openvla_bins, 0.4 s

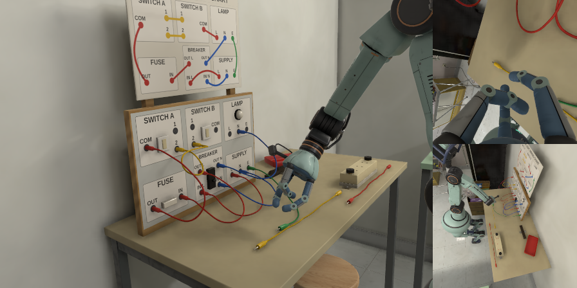R 163 151 866, -54 82 -19, 60 53 60, 26, tips 0 29 102, 15 8 147, -15 9 146. Base. Camera 425, -6 -98 -21

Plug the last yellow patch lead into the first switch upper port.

117 158 118 117 99 118 47 128 128 128 128 128 128 128 128 128 128 128 128
